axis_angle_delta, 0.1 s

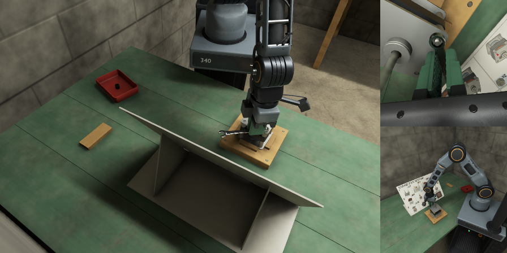R 451 121 915, 1 0 -100, 96 26 1, 10. Base. Camera 967 16 1465, -66 -10 -74, -16 99 1

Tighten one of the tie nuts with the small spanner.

position: -0.6 0.1 0.0; rotation: 0.00 0.00 -1.00 9.0; gripper: 0.0
base: 0.0 0.0 0.0
